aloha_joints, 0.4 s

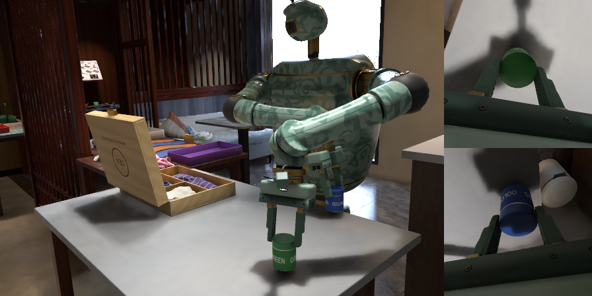R joints 89 -20 -98 89 -129 83 -4, 284 228 78, -2 28 -96, -100 -3 1, 50. L joints 103 44 -111 77 -116 76 -146, 616 333 77, 20 8 -98, 33 -94 -1, 50. Torso joints 284. Base. Camera 1170 835 437, -61 -77 -21, -78 63 -5
[1.795, 0.763, -1.943, 1.348, -2.021, 1.333, -2.552, 0.45, 1.549, -0.343, -1.711, 1.557, -2.251, 1.450, -0.076, 0.45, 0.284, 0.000, 0.000, 0.000]

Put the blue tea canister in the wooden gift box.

[1.879, 0.815, -1.953, 1.479, -2.045, 1.393, -2.542, 0.36, 1.632, -0.241, -1.647, 1.618, -2.154, 1.476, -0.227, 0.36, 0.284, 0.000, 0.000, 0.000]
